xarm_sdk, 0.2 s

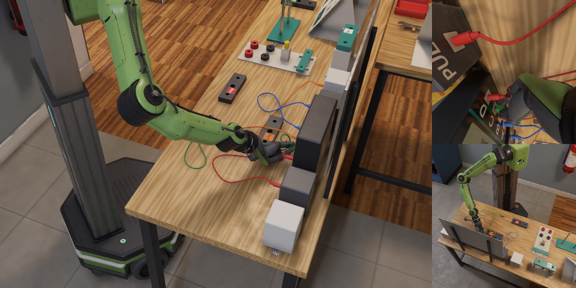R 402 -535 51, 99 -16 0, 2 12 -99, 0, tips 12 36 124, 16 58 125, 6 45 63, -10 43 56. Base. Camera -268 -1274 1042, 35 62 -71, 87 -49 0
arm.set_servo_cartesian([401.9, -534.7, 51.2, -90.1, 6.8, -99.2])
arm.set_gripper_position(0)
arm.move_thumb(12.5, 36.4, 123.6)
arm.move_index(15.8, 57.7, 125.3)
arm.move_middle(6.4, 44.8, 62.6)
arm.move_ring(-10.0, 42.8, 56.1)
base.move(0.0, 0.0, 0.0)

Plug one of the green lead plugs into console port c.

arm.set_servo_cartesian([408.8, -541.0, 55.3, -89.2, 6.5, -99.6])
arm.move_thumb(17.9, 62.2, 112.6)
arm.move_index(20.9, 29.5, 111.6)
arm.move_middle(6.3, 44.9, 62.6)
arm.move_ring(-9.9, 42.0, 55.8)
base.move(0.1, 0.0, 0.0)
